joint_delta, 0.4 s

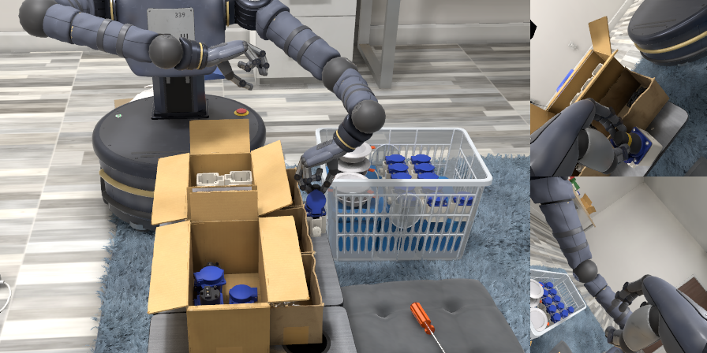R joints 105 12 -104 86 5 33 77, 452 205 611, 2 66 -75, -40 69 60, 30, tips 15 24 124, 24 69 125, 6 69 125, -10 40 66, -22 39 60. L joints 60 41 -41 55 94 -102 -100, 577 342 383, 8 -3 -100, 29 96 0, 15, tips 16 -33 123, 23 -64 125, 6 -63 124, -10 -40 63, -21 -40 56. Torso joints 155. Camera 1984 111 1254, -86 7 -51, 7 100 1

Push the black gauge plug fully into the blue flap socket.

R498498499495500503500499t500500499i500500500m500500500l501500499 L491485496473490515478485t504467484i498518493m499518492r500500497l500499497
